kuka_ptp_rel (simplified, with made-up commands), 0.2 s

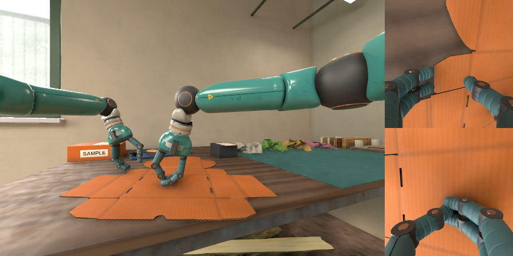R joints 109 35 -74 88 -101 69 -14, 550 79 16, 18 30 -94, 5 -96 -29, 0, tips 0 -3 143, 12 1 144, -12 0 142. L joints 98 54 -54 50 -78 87 -74, 668 228 35, 0 -43 -90, -1 -90 43, 39, tips 0 29 146, 12 -27 147, -12 -27 147. Torso joints 369. Base. Head 0 0. Camera 181 0 165, 100 0 0, 0 -100 0

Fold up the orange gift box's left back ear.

L: PTP_REL {A1 -0.22, A2 -0.29, A3 -0.07, A4 -0.33, A5 -0.09, A6 -0.31, A7 -0.27}
L: GRIP(39.5)
